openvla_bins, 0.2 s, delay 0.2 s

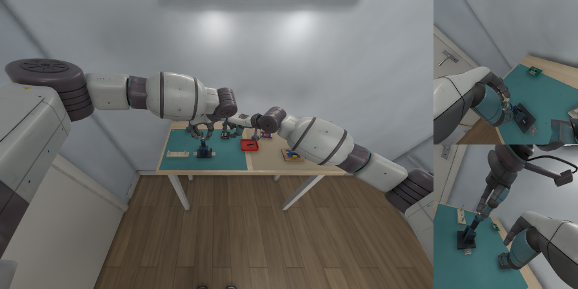R 65 -63 764, -26 45 85, -72 -68 13, 11, tips 21 36 153, 23 80 155, 9 54 93. L -71 -44 728, 1 66 75, 95 22 -21, 32, tips 21 -32 153, 34 -84 154, 9 -85 154. Base. Head 0 49. Camera 1444, 0 -66 -75

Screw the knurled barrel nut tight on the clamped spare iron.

128 128 128 128 128 128 24 128 128 128 128 128 128 128 128 128 128 128 129 128 112 111 69 128 128 128 128 128 128 128 128 128 128 128 128 128 128
